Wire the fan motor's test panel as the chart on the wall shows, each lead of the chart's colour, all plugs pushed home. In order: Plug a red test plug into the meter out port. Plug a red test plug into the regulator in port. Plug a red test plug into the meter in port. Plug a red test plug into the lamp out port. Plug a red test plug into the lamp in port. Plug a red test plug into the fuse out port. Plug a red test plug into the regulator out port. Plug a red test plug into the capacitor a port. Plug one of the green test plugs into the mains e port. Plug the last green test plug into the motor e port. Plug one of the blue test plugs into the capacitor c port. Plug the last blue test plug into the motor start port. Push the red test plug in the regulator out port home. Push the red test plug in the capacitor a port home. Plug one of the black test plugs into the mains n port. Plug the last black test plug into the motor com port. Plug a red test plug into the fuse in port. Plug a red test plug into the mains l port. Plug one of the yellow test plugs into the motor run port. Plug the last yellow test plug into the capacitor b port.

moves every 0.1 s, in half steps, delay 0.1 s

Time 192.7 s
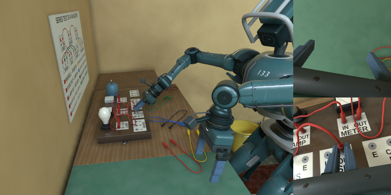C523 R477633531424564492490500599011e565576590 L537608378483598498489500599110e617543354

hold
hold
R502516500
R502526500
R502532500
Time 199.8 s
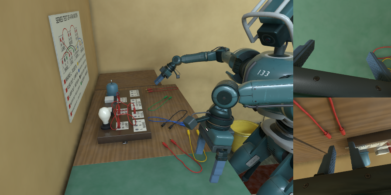C523 R508632633429570492511500401028e617582613 L537608378483598498489500599110e617542354

R502500500500500500500
hold
R500500500
R496504498
R475522495500494500500
R455542491500490500500
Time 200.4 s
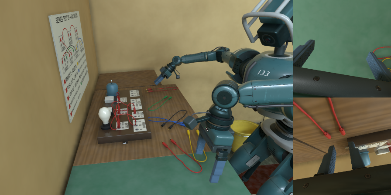C523 R508633633428569492511500401028e617582613 L537608378482598498489500599110e617542354

R451550491502490500500
R463550492502492500500
R477542496
R488534499
R496518498
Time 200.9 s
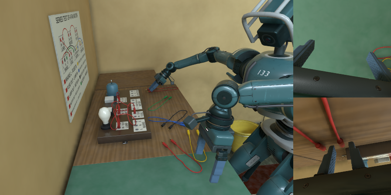C523 R498645631429569487518500402028e603580611 L537608378483598498489500599110e617542354

R500506498
hold
R500502500500500500472
hold
hold
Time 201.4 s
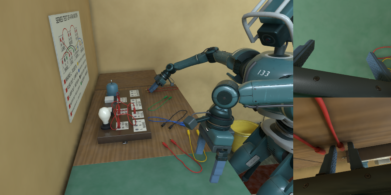C523 R498646631429569487518500402019e602581611 L537608378482598498489500599110e617542354

hold
hold
hold
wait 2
R500476500504496500500
R498452500510490501500
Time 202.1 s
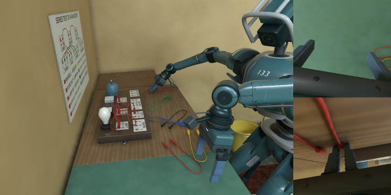C523 R498646631429569487518500402011e602581611 L537608378482598498489500599110e617542354

R496442498518484502500
R496450498524478503500
R493456495527474505500
R491456495527472505500
R489458495528472503500
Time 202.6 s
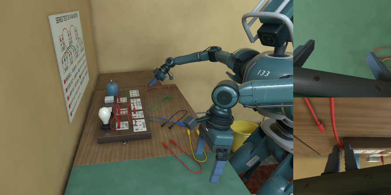C523 R497634631429570488533517407011e605580611 L537608378483598498489500599110e617542354

R487456493528474503500
R485460491529474505500
R483462492529474505500
R479460492529472505500
R479462490526472503500
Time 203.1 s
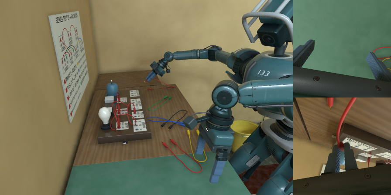C523 R494623629429570489552541425011e604579611 L537608378482598498489500599110e617542354

R477464488526474503500
R475464491528474503500
R475464489528474503500
R475466489529474505500
R474468487529474505500
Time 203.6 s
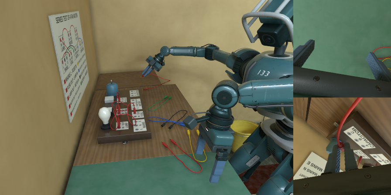C523 R488614626430570489566558453011e598577610 L537608378483598498489500599110e617542354

R474466485528472503500
R476466482528472503500e473482491
R476468480526474503500e479480490
R477472476526474503500
R477476472528474503500
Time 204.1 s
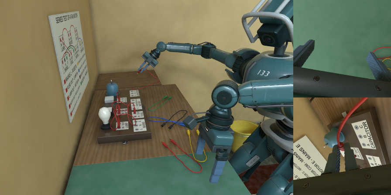C523 R482605622430570490571569486011e592573608 L537608378483598498489500599110e617542354

R477482470528474503500
R476488466528472503500
R476498464528472503500
R474506464526472503500
R474512466526474503500
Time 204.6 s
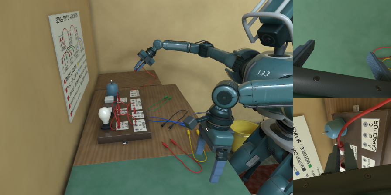C523 R476601614430571491568570521011e587571605 L537608378482598498489500599110e617542354

R475514468528474503500
R475516468528472503500
R473518469526472503500
R473518471526474503500
R475518468528472503500
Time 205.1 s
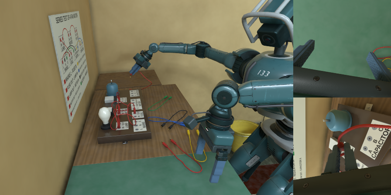C523 R469605606430571491557563553011e582571602 L537608378482598498489500599110e617542354

R475518470528472503500
R475520470528472503500
R473522471528474503500e476496482
R475522470526474503500
R475520470526472503500
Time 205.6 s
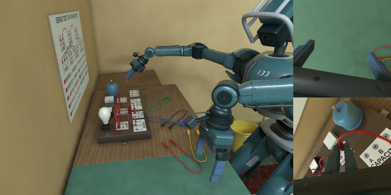C523 R462610598431571492539547580011e575571598 L537608378483598498489500599110e617543354

R475524472528472503500
R475522472528472503500
R475524472528474503500
R477524474526474503500
R477526472526472503500
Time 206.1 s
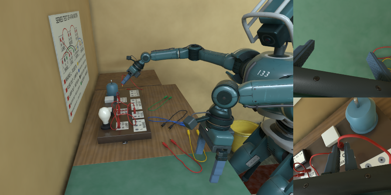C523 R456616590430571492515526595011e569572594 L537608378482598498489500599110e617543354

R477528474528472503500
R480532478528474501500
R488536485520480502500
R495538492514486503500
R500528500
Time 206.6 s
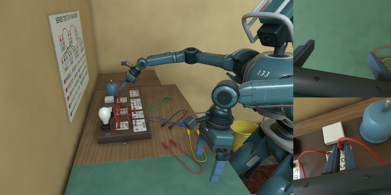C523 R450624584431572492492503600011e563576588 L537608378483598498489500599110e617543354

R500510500502498500500
R500500500
hold
R500502500
R500508500
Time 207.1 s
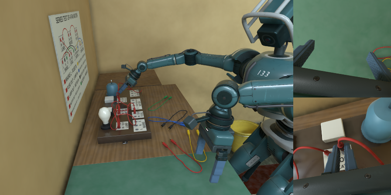C523 R450628584431572493489500599011e563578588 L537608378482598498489500599110e617543354

R498516498
R498518498
R500518500e496502498
Re498500500
hold
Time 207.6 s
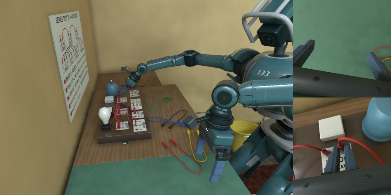C523 R450631584431572493489500599011e562579588 L537608378482598498489500599110e617542354

R500500498
hold
hold
R500502500
R500506500
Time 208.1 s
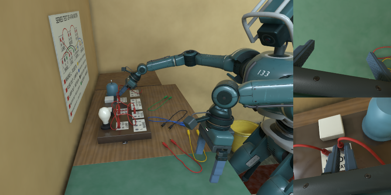C523 R450632584431572493489500599011e562579588 L537608378483598498489500599110e617542354

R500508500
R500508498
R500508500
R500510500
hold
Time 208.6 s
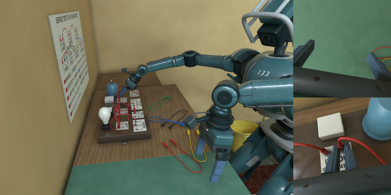C523 R450633584430571493489500599011e562580587 L537608378482598498489500599110e617542354

hold
hold
R500516500
R502526500
R502534500
R502532500
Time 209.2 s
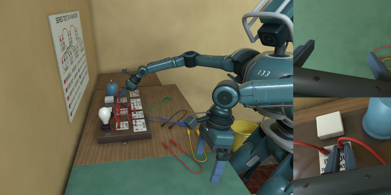C523 R450635584430571493489500599011e562581587 L537608378482598498489500599110e617542354

R500534500
R500536500
hold
hold
R502518500
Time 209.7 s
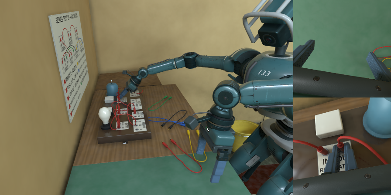C523 R450636584429570492490500599011e562582587 L537608378482598498489500599110e617542354

R502506500
R502500500
R502496500
hold
hold
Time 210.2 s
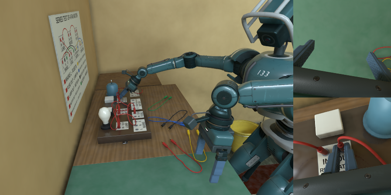C523 R450636584430571493489500599011e562582587 L537608378483598498489500599110e617543354

R502496500500500498517
hold
R502496500
hold
hold
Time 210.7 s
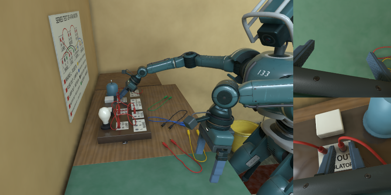C523 R450636584431572492489500599028e562581587 L537608378482598498489500599110e617542354

hold
R520478502e521476524
R541456504502498502500e543460542
R547448507510492503500
R541462506518484500500
R528472503526478499500
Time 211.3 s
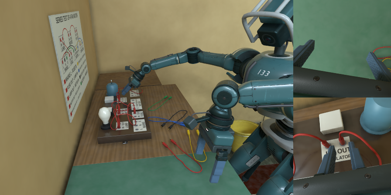C523 R457629585430571493487497599028e569576594 L537608378483598498489500599110e617542354

R520476502530476501500
R516478502530476501500
R517478504530476501500
R515478505530474501500
R513476505530474501500
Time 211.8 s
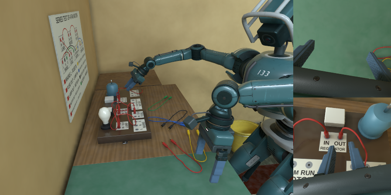C523 R463622586431572497467472590028e574572598 L537608378483598498489500599110e617542354

R511476507530476501500
R509476507530476501500
R511480511530476499500
R512482517530476499500
R514486521530476499500
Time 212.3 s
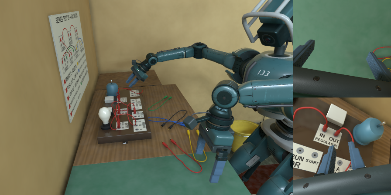C523 R466616587430572501449450570028e578571600 L537608378483598498489500599110e617542354

R514490521530476499500
R514494523532476497500e515490507
R514494523532476497500
R514496523530474497500
R516498522530474497500
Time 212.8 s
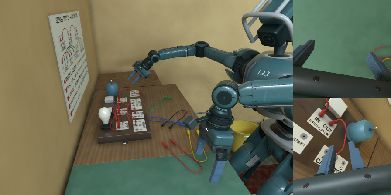C523 R469614593431572506436435541028e581569602 L537608378483598498489500599110e617543354

R517498524530476497500
R516498522530476497500
R516500522530476497500
R514500523532476497500
R515500525532476495500
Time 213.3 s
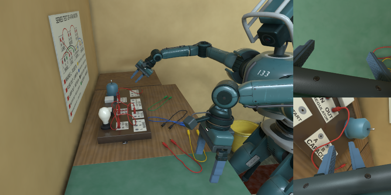C523 R474613599431572509429430507028e586571605 L537608378482598498489500599110e617542354

R517500524530476495500
R516500522530476495500
R516500522530476495500
R514500523529476493500
R514500523529476493500
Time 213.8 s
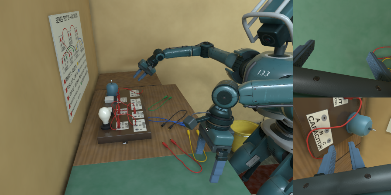C523 R478613605431571514428436472028e590572606 L537608378482598498489500599110e617542354

R517500524530476495500
R516502522532476495500
R516502522531476493500
R514502523529476491500
R515502525529476493500
